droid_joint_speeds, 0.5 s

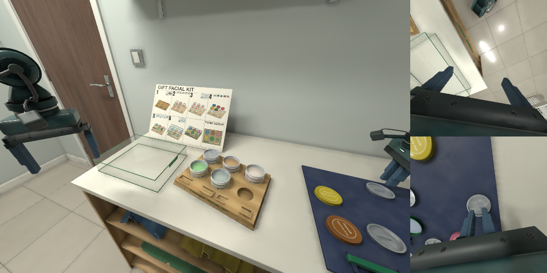R joints 92 74 -83 68 -93 98 -74, 448 -572 63, 1 0 -100, 93 -37 1, 16. L joints 143 65 -125 105 -67 99 -115, 399 350 174, 0 0 -100, -50 87 0, 110. Torso joints 248. Base. Camera 120 1 401, 87 1 -49, 1 -100 0

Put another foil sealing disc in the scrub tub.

[-0.05, 0.01, -0.01, 0.00, 0.01, -0.06, 0.02, 0.85, 0.00, 0.00, 0.00, 0.00, 0.00, 0.00, 0.00, 0.00, 0.000, 0.000, 0.000, 0.000]
